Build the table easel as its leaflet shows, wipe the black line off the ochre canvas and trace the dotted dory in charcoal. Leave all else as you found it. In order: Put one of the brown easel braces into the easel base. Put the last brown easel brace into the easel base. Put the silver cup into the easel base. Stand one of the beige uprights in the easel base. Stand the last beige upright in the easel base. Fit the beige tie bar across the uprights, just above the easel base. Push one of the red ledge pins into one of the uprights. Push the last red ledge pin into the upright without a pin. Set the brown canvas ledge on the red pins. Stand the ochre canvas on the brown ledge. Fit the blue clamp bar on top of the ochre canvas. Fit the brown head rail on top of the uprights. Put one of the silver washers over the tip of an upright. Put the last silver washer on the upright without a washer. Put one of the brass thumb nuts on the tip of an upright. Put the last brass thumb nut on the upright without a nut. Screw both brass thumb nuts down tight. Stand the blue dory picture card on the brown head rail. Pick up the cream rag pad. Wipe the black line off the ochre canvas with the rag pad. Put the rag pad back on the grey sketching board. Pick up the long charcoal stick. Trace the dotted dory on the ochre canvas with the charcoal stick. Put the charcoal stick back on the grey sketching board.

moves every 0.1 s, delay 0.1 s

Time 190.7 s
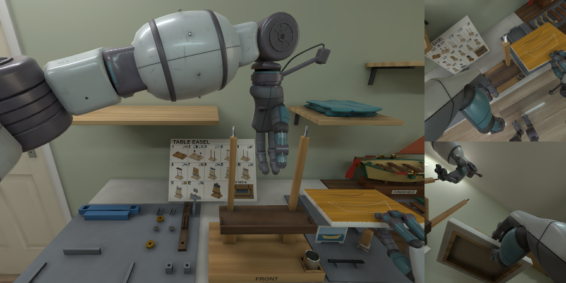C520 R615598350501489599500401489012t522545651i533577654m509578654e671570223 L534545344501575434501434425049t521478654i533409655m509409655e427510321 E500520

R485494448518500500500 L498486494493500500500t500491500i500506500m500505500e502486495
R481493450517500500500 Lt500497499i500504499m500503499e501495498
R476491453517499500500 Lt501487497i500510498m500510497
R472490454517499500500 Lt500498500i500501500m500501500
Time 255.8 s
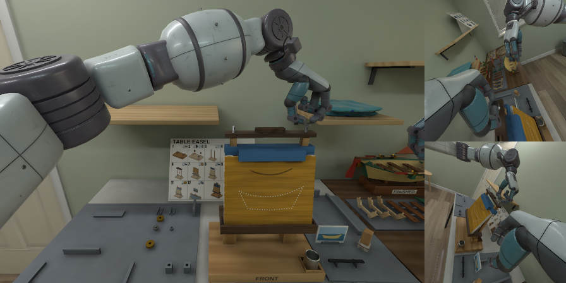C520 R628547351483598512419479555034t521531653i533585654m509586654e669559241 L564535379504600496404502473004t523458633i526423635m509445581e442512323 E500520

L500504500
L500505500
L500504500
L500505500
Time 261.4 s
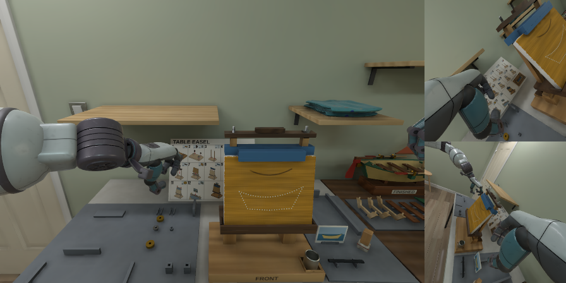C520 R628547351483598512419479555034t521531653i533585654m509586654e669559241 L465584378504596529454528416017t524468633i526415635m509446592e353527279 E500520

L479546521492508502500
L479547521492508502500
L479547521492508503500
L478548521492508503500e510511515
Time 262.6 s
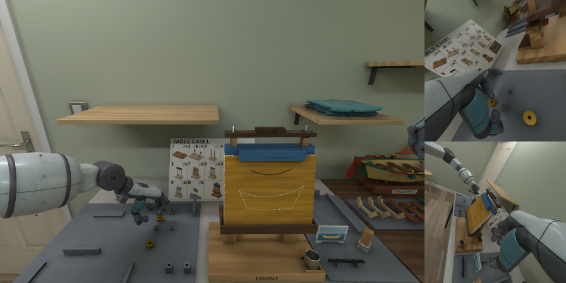C520 R628546351483598511419479555034t521531653i533585654m509586654e669559241 L444632398501600500430500429017t524468633i526415635m509446592e362544292 E500520

L500499499
hold
hold
hold
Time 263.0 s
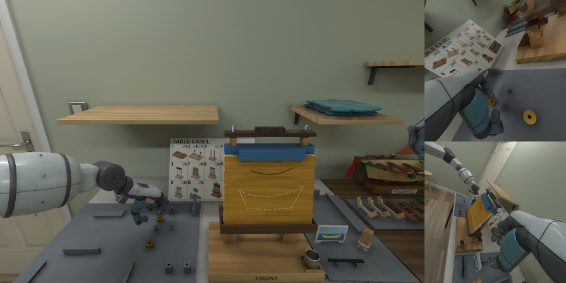C520 R628546351483598512419479555034t521531653i533585654m509586654e669559241 L443632398500600500430500429017t524468633i526415635m509446592e362543293 E500520

L503508499
L505516498499500499500
L506520497
L504516499
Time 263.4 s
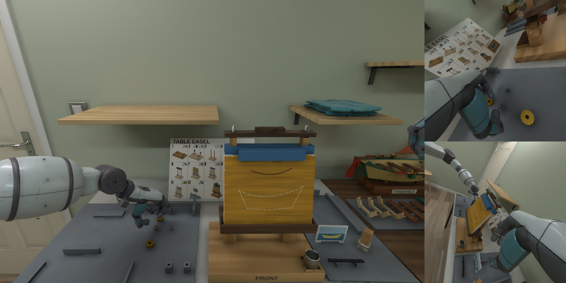C520 R628546351483598511419479555034t521531653i533585654m509586654e669559241 L445637397501600499430500429017t524468633i526415635m509446592e363546294 E500520

L502512499500499500500e504501504
L501510499
L501509500500500500500
L500510500
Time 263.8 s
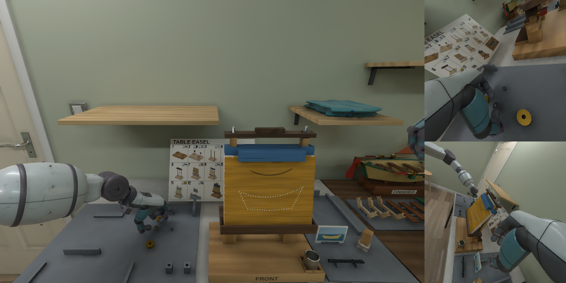C520 R628547352483598511419479555034t521531653i533585654m509586654e669559241 L446642397501600499430500428017t524468633i526415635m509446592e364547295 E500520

L499506501
hold
hold
hold
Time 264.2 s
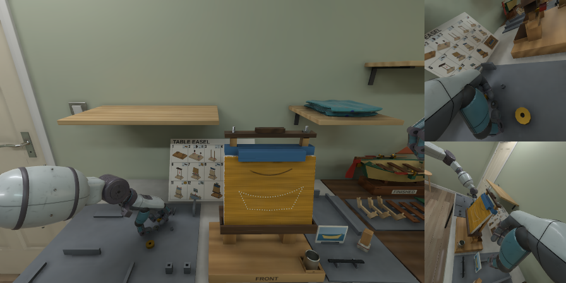C520 R628547352483598511419479555034t521531653i533585654m509586654e669559241 L446644397501600499430500428017t524468633i526415635m509446592e364548295 E500520

Lt500497500i500504500
Lt500495500i501505500
Li501505500
Li501505500
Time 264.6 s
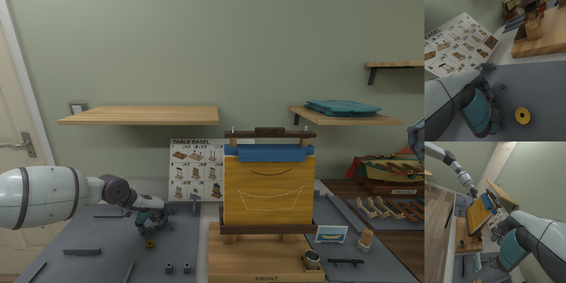C520 R628547352483598511419479555034t521531653i533585654m509586654e669559241 L446644397501600499430500428011t524464633i526420635m509446592e364548295 E500520

Li500505500
Li500505500
Lt499498500i500505500
Lt500497500i500500499
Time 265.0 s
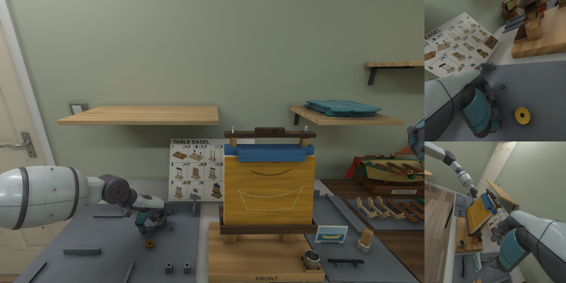C520 R628547352483598511419479555034t521531653i533585654m509586654e669559241 L446643397501600499430500428007t524462633i526424636m509446592e364548295 E500520

Lt500496500
Lt500496500i500499499
Lt500496500
Lt500501500
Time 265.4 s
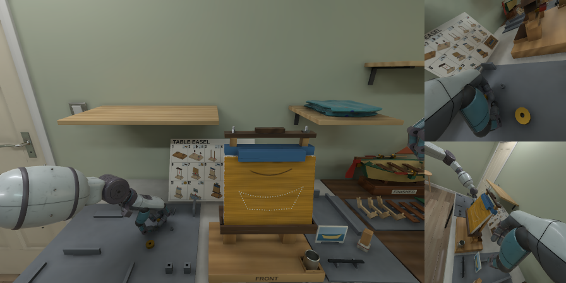C520 R628547352483598511419479555034t521531653i533585654m509586654e669559241 L446644397501600499430500428004t524459633i526423635m509446592e364548295 E500520

Lt500500499i500503499m500500499
Lt501499498i501504498m500501496
Lt500498499
Lt500497499m500500496
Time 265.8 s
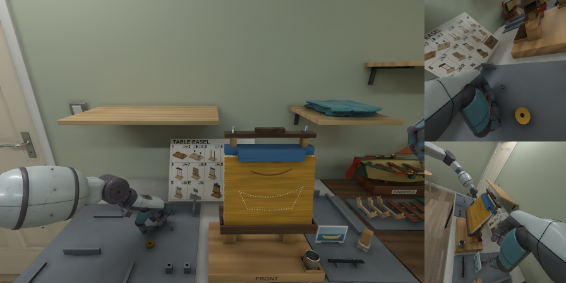C520 R628547352483598511419479555034t521531653i533585654m509586654e669559241 L446644397501600499430500428004t524460633i527423635m509446589e364548295 E500520

Li500503499m500500496
Lm500500496
Lm500500496
Lm500500496
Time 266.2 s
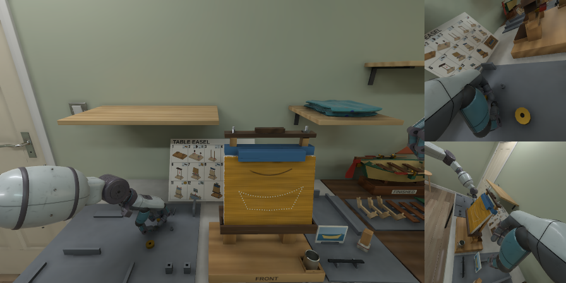C520 R628547352483598511419479555034t521531653i533585654m509586654e669559241 L446644397501600499430500428004t524459633i526423635m509446585e364548295 E500520

hold
L500498500m500499498
L500495500
L500492500
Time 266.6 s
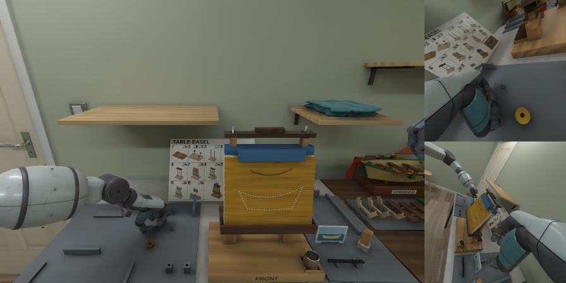C520 R628547352483598511419479555034t521531653i533585654m509586654e669559241 L446643397501600499430500428005t524459633i526423635m509445582e364548295 E500520

L500491500
L500487500
L500480500
L503472500e498484497
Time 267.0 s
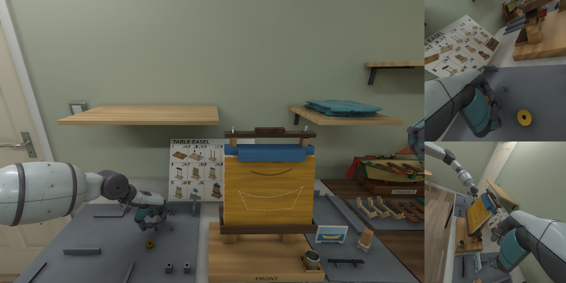C520 R628547352483598511419479555034t521531653i533585654m509586654e669559241 L446637397501600499430500428005t524459633i526423635m509445581e363546294 E500520

L508467498500502500500e500482499
L515461497501503501500e502482501
Re500499499 L522457496501504501500e503481503
L527453496501505501500e506477504
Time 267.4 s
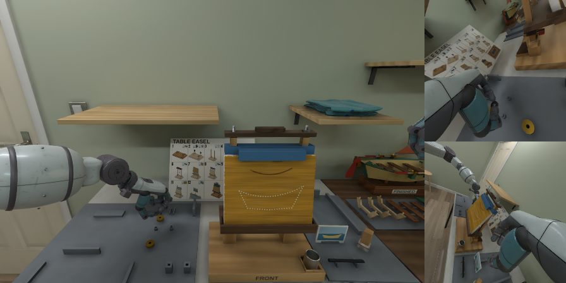C520 R628546351483598511419479555034t521531653i533585654m509586654e669559241 L451622396500600500428500431005t524459633i526423635m509445581e363538293 E500520

L528451496501506501500e509477505
L528454494501506501500e510480506
L528452495501506501500e509480504
L527452495501506501500e511479505
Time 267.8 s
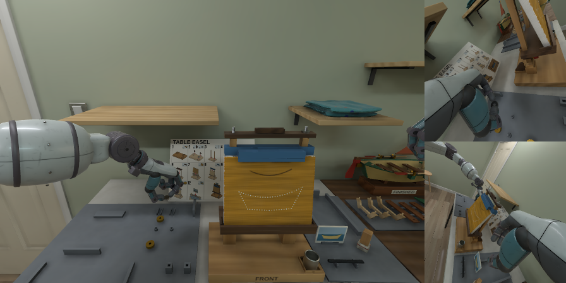C520 R628547352483598511419479555034t521531653i533585654m509586654e669559241 L462602394498600502422500437005t524459633i526423635m509445581e367529295 E500520

L527452495501505500500e510481504
L526451494501505499500e510482504
L526452493500505499500e511481504
L524450494500505499500e511480503
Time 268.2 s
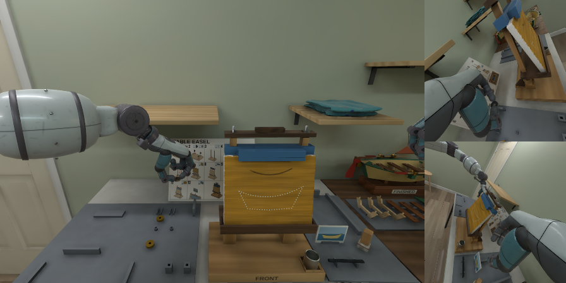C520 R628547352483598511419479555034t521531653i533585654m509586654e669559241 L473582392499600504418501443005t524459633i526423635m509445581e371521297 E500520

L524451493500505498500e511484504
L523452493499504497500e510486503
L522451493499504496500e511484503
L522451492499504496500e512483503
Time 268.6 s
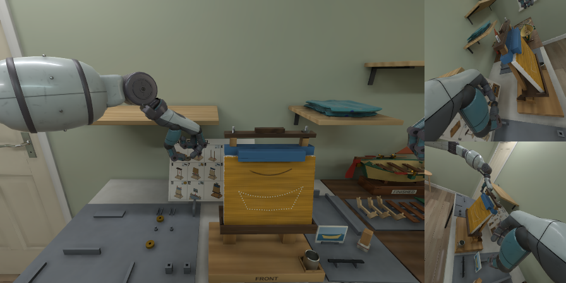C520 R628547352483598511419479555034t521531653i533585654m509586654e669559241 L483562389503600503414504449005t524459633i526423635m509445581e376514298 E500520

L522450492499504496500e512485503
L524452492499505497500e515486505
L528454491499506498500e520483507
L533459490499508500500
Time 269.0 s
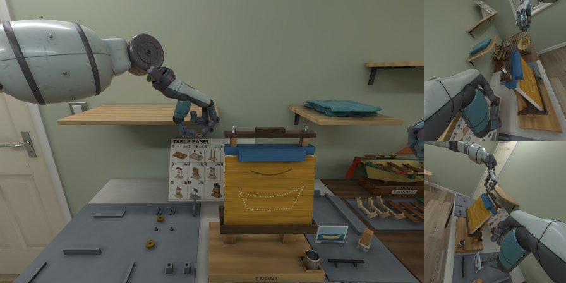C520 R628547352483598511419479555034t521531653i533585654m509586654e669559241 L493542385507600502411507455005t524459633i526423635m509445581e382507300 E500520

L540465488499510502500
L543473487499511504500e538483515
L543480488499511505500e540483514
L534491491500509505500
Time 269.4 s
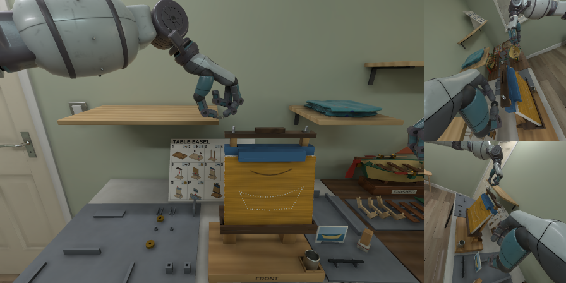C520 R628547352483598511419480555034t521531653i533585654m509586654e669559241 L509530380502600500405502469005t524459633i526423635m509445581e397500306 E500520

L519506495
L505512498
L498509500
hold
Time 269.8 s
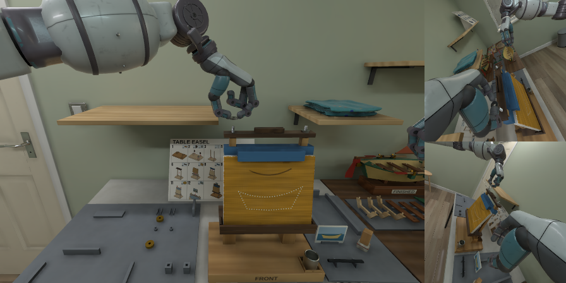C520 R628547352483598511419479555034t521531653i533585654m509586654e669559241 L514532379500600500404500473005t524459633i526423635m509445581e401501308 E500520

hold
hold
hold
hold
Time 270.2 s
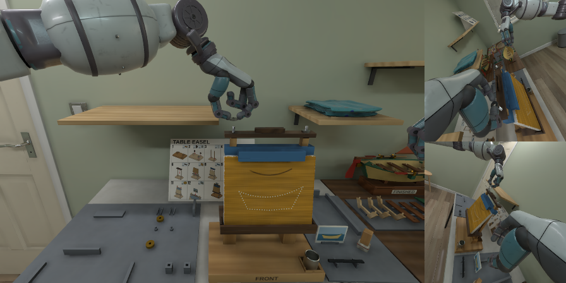C520 R628547352483598512419479555034t521531653i533585654m509586654e669559241 L514532379500600500404500473005t524459633i526423635m509445581e400501308 E500520

hold
hold
hold
hold
L501503500500501501500
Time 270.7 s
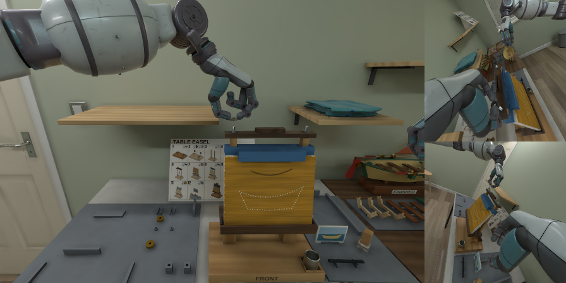C520 R628547352483598511419479555034t521531653i533585654m509586654e669559241 L514532379500600500404500472005t524459633i526423635m509445581e400501308 E500520

L501507500500501502500
L501509500500500502500
L501508500501500502500
L500505500
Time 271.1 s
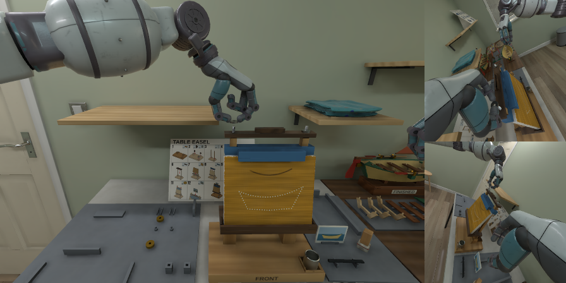C520 R628547352483598511419479555034t521531653i533585654m509586654e669559241 L514535379498600500404498473005t524459633i526423635m509445581e401502309 E500520

hold
hold
hold
L500502500
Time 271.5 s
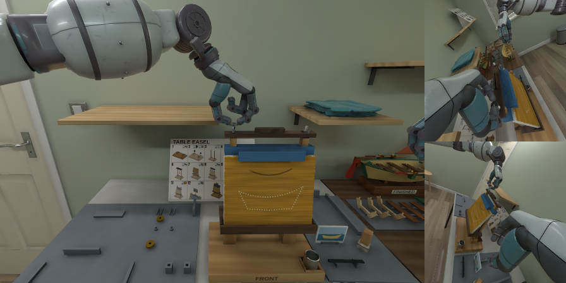C520 R628547352483598512419479555034t521531653i533585654m509586654e669559241 L514536379497600501404497473005t524459633i526423635m509445581e401502309 E500520

L500504500
L500505500
L500504500
L500505500e499499499
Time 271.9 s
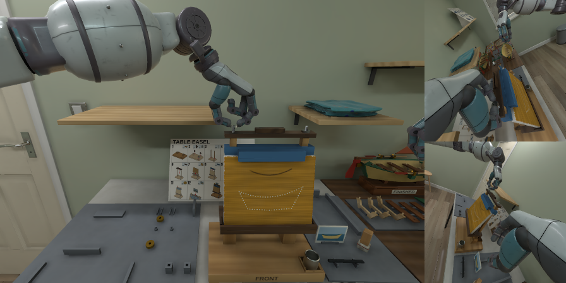C520 R628547352483598511419479555034t521531653i533585654m509586654e669559241 L514538379497600501404497473005t524459633i526423635m509445581e401503309 E500520

L500506500
L500507500
L500508500
hold
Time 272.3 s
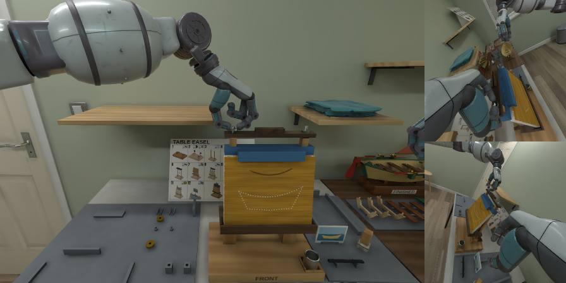C520 R628547352483598512419479555034t521531653i533585654m509586654e669559241 L514541379497600501404497473005t524459633i526423635m509445581e400503309 E500520

L499502500
hold
hold
L500500500
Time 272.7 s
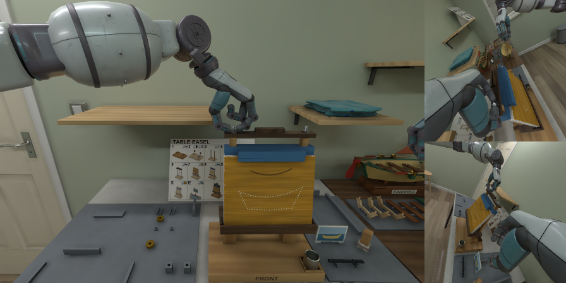C520 R628547352483598512419479555034t521531653i533585654m509586654e669559241 L514541379497600501404498473005t524459633i526424635m509445581e400503309 E500520

hold
hold
hold
L501500500500501500500t501498499m500500499
Lt500499500i500501500m500500499
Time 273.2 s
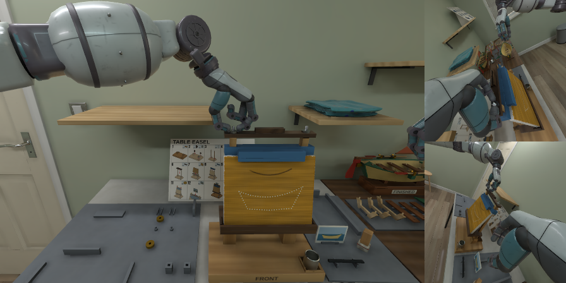C520 R628547352483598511419479555034t521531653i533585654m509586654e669559241 L514541379497600501404498474005t524459633i526424635m509445581e400504309 E500520

L500500500t500501500i500499500m500500501
Lm500500501
Lt500502500i500498500
Lt500504500i500497500m500500503
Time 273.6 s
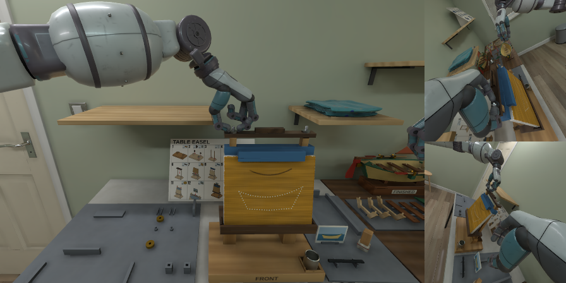C520 R628547352483598511419479555034t521531653i533585654m509586654e669559241 L514541379497600501403498474006t524460633i526423635m509445582e400504309 E500520

Lt500506500i499495500m500501507
Lm500500507
Lm500500507
Lm500500505
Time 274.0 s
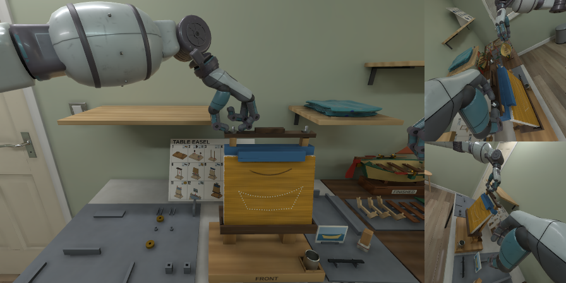C520 R628547352483598511419479555034t521531653i533585654m509586654e669559241 L514541379497600501403498474014t524466633i526418635m509446589e400504309 E500520

hold
hold
L500488500
L500477499500499500500t500502500i500498500e503489496
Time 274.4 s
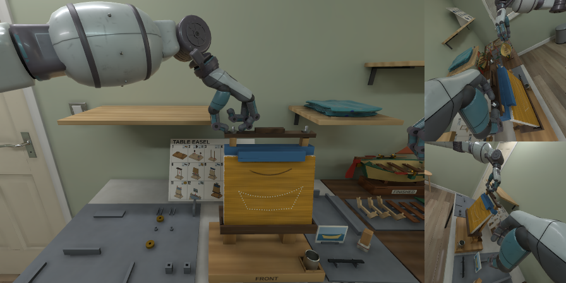C520 R628547352483598511419479555034t521531653i533585654m509586654e669559241 L514540379497600501403498474014t524466633i526418635m509446592e400503309 E500520

L495473496502494499500t500505500i499495500e495482489
L490478493504489498500t500506500i499494500e484480482
L484486491506485497500
L480493491507483497500
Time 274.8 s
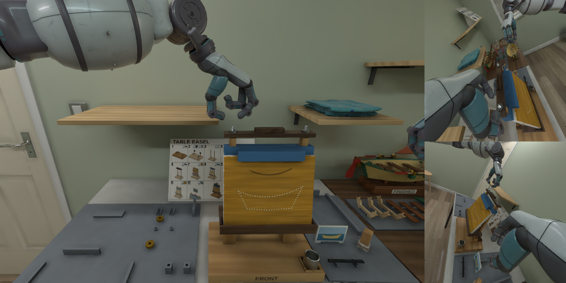C520 R628547352483598512419479555034t521531653i533585654m509586654e669559241 L511531377499600505408501461022t524471633i525412635m509446592e395496303 E500520

L479498490507483497500e468496478
L480499490507483497500e469507484
L480501491507482496500e471511486
L478505491507482496500e472511485
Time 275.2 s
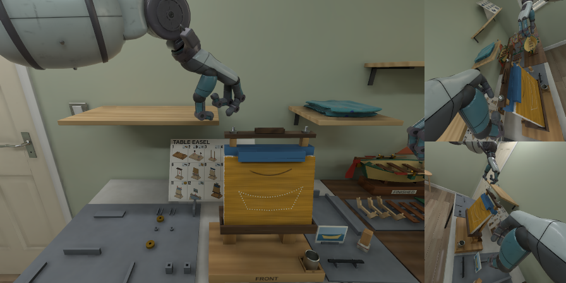C520 R629547352483598512419479555034t521531653i533585654m509586654e669559241 L503530373501599516421510440023t524472633i525411635m509446592e382497295 E500520

L474512489507482497500e470516485
L470520489507483497500e469515482
L466531490505486497500e468516480
L464539492503489497500e468519479
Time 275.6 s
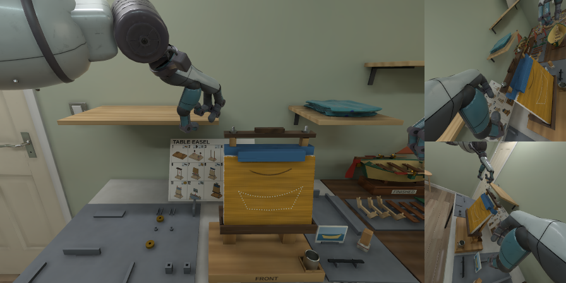C520 R628547352483598512419479555034t521531653i533585654m509586654e669559241 L491538369501597525438520424023t524472633i525411635m509446592e370503287 E500520

L465546494502493498500e470525482
L468548496501496499500e472528484
L470548497500497499500e474530485
L470550498499498499500e477529485
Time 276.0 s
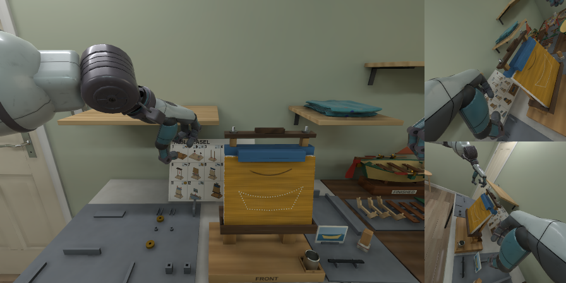C520 R628547352483598512419479555034t521531653i533585654m509586654e669559241 L477557367502596527445524420023t524472633i525411635m509446592e358514280 E500520

L471550499e479529485
L472550501498500500500e482528487
L473551503497501500500e485525488
L474552505496502500500e488523490
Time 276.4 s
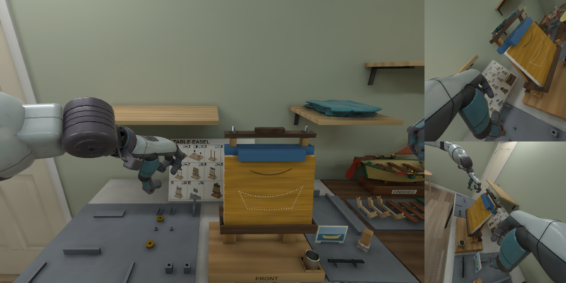C520 R628547352483598512419479555034t521531653i533585654m509586654e669559241 L465578368502597525445522419023t524472633i525411635m509446592e350525275 E500520

L476552507495503500500e491521493
L478552509495504501500e495517497
L479552511494505501500
L480553512493505501500
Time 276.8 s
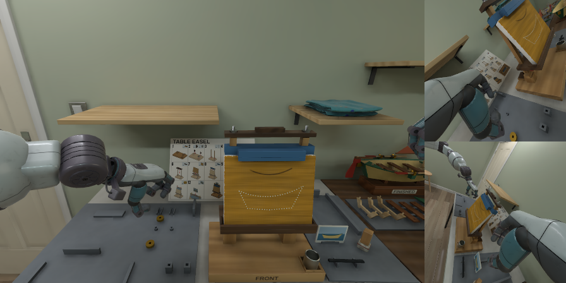C520 R628546351483598512419479555034t521531653i533585654m509586654e669559241 L456599370503598518441516421023t524472633i525411635m509446592e348532273 E500520

L481552513493505502500e504513509
L482553514493506502500e507511513
L483552514493506502500e509512515
L483551513492506502500e509515515
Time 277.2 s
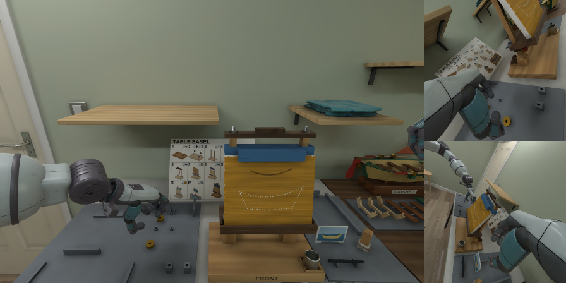C520 R628547352483598512419479555034t521531653i533585654m509586654e669559241 L449621376501600507434506425023t524472633i525411635m509446592e350539278 E500520

L486540511494505502500e508514513
L490529508496504501500e506511509
L495516503e503505504
Re500498498 L498504501e501501503
